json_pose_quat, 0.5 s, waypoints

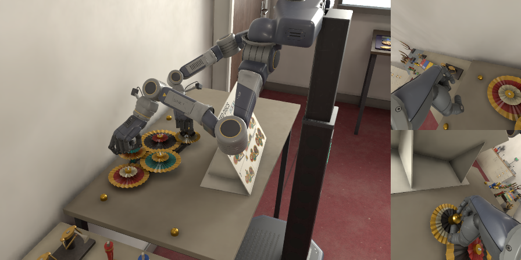R 417 57 863, 0 0 -100, -68 73 0, 19, tips 17 23 106, 17 71 108, 7 43 72, -10 40 63, -22 40 56. L 444 480 1004, -1 0 -100, -54 -84 0, 19, tips 16 -23 107, 17 -71 108, 6 -43 74, -10 -40 66, -21 -39 59. Base. Camera -201 1402 1735, 34 -79 -50, -92 -40 0
{"right": {"position": [0.417, 0.057, 0.863], "rotation": [0.001, -0.366, 0.931, 0.000], "gripper": 0.019, "thumb": [0.017, 0.023, 0.106], "index": [0.017, 0.071, 0.108], "middle": [0.007, 0.043, 0.072], "ring": [-0.010, 0.040, 0.063], "little": [-0.022, 0.040, 0.056]}, "left": {"position": [0.444, 0.480, 1.004], "rotation": [0.001, 0.959, -0.282, -0.003], "gripper": 0.019, "thumb": [0.016, -0.023, 0.107], "index": [0.017, -0.071, 0.108], "middle": [0.006, -0.043, 0.074], "ring": [-0.010, -0.040, 0.066], "little": [-0.021, -0.039, 0.059]}, "base": [0.000, 0.000, 0.000]}

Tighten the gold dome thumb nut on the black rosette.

{"right": {"position": [0.415, 0.058, 0.863], "rotation": [0.000, -0.555, 0.832, 0.001], "thumb": [0.016, 0.023, 0.106], "index": [0.016, 0.071, 0.107], "middle": [0.007, 0.044, 0.073], "ring": [-0.010, 0.040, 0.065], "little": [-0.022, 0.039, 0.059]}, "left": {"position": [0.443, 0.481, 1.003], "index": [0.017, -0.072, 0.108], "middle": [0.006, -0.044, 0.073]}}
